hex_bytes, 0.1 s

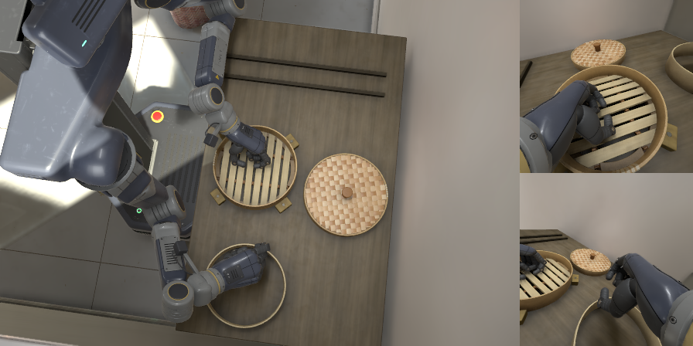R -30 1325 116, 26 86 44, 91 -37 18, 8, tips 18 30 106, 18 64 108, 7 44 74, -9 40 66, -21 39 59. L -42 1444 337, -5 86 -50, -99 1 12, 8, tips 18 -31 106, 18 -64 108, 7 -44 74, -10 -41 66, -22 -39 59. Base. Camera 1463, -1 98 22, 100 1 0

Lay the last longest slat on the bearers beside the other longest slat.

800800800800800800E958008008008008008008008008008008008008008008008127FC7DB7F98007ECE3480180E8008037F2800800800800800800800800800800800800800
